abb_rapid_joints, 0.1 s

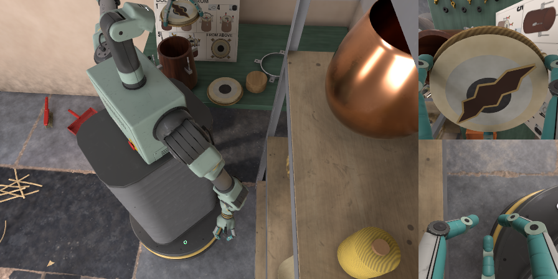R joints 17 19 -108 38 -134 47 117, 88 -314 333, -34 -25 -91, -28 95 -15, 36, tips 0 -26 146, 22 13 147, -22 13 147. L joints 109 66 -90 103 -127 134 63, 433 396 1061, -1 -1 -100, 28 96 -1, 142, tips 0 93 140, 80 -45 140, -81 -46 140. Torso joints 338. Base. Camera -144 -596 1839, 30 44 -85, 78 -62 -4
T_ROB_R: MoveAbsJ [16.8,19.4,-108.4,38.5,-134.3,46.6,116.6], vmax, fine, tool0;
T_ROB_R: g_MoveTo 35.6;
T_ROB_R: Set_thumb [0.0,-25.7,146.4];
T_ROB_R: Set_index [22.3,12.9,146.7];
T_ROB_R: Set_middle [-22.5,12.9,146.7];
T_ROB_L: MoveAbsJ [109.5,66.2,-90.2,103.0,-127.0,133.7,63.0], vmax, fine, tool0;
T_ROB_L: g_MoveTo 142.1;
T_ROB_L: Set_thumb [0.0,93.4,139.5];
T_ROB_L: Set_index [80.4,-45.3,139.9];
T_ROB_L: Set_middle [-80.6,-46.2,139.6];
Set_torso [337.7];
Set_base [0.0,0.0,0.0];

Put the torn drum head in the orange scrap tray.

T_ROB_R: MoveAbsJ [16.8,19.5,-108.4,38.5,-134.4,46.6,116.7], vmax, fine, tool0;
T_ROB_R: g_MoveTo 35.8;
T_ROB_R: Set_thumb [0.0,-25.7,147.0];
T_ROB_R: Set_index [23.0,13.0,146.6];
T_ROB_R: Set_middle [-22.0,13.0,146.6];
T_ROB_L: MoveAbsJ [107.7,65.9,-90.6,100.0,-127.6,131.2,61.5], vmax, fine, tool0;
T_ROB_L: Set_thumb [0.0,76.8,146.4];
T_ROB_L: Set_index [61.9,-33.2,147.9];
T_ROB_L: Set_middle [-61.0,-33.8,148.4];
Set_base [0.1,0.0,0.0];
